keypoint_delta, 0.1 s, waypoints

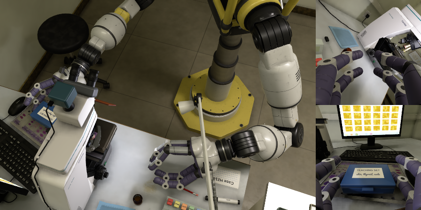R -502 1211 688, -49 17 -85, -86 0 50, 163, tips 29 -94 235, 29 94 235, -29 80 237, -29 -81 237. L -11 1144 404, -94 28 -18, -33 -69 64, 31, tips 29 29 234, 29 -28 234, -29 -29 234, -29 29 235. Camera 1274, -1 86 51, 100 1 0

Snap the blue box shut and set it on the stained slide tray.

R500509499497501503504501498t500500500i500500500m500487501r500514501 L499500500502505497499498503t500500500i500500500m500500500r500500500
